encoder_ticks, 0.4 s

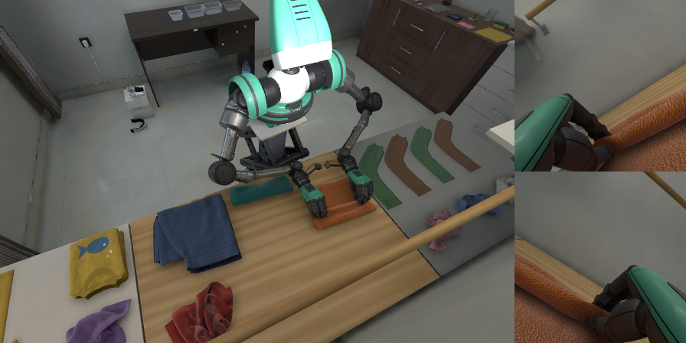R joints 55 45 -93 119 -36 -83 106, 506 -103 834, 70 -3 -71, 70 -12 70, 3, tips 15 36 125, 21 55 127, 3 53 128, -13 50 123, -28 50 110. L joints 47 49 -78 114 -41 -51 103, 543 73 835, 68 -21 -70, -70 11 -71, 4, tips 17 -34 125, 22 -53 127, 8 -52 127, -13 -49 122, -28 -50 109. Torso joints 228. Base. Camera 767 -583 1738, -52 31 -80, 51 86 1
2676,2562,995,3403,1636,1099,3249,3,15,36,125,21,55,127,3,53,128,-13,50,123,-28,50,110,2584,2602,1160,3341,1587,1469,3216,4,17,-34,125,22,-53,127,8,-52,127,-13,-49,122,-28,-50,109,228,0,0,2048

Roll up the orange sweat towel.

2694,2584,1036,3464,1790,1103,3191,51,15,11,124,20,81,124,4,79,125,-12,77,121,-28,79,109,2633,2626,1161,3397,1807,1451,3091,51,15,-11,123,20,-81,124,4,-79,124,-13,-77,122,-28,-79,109,228,0,0,2048
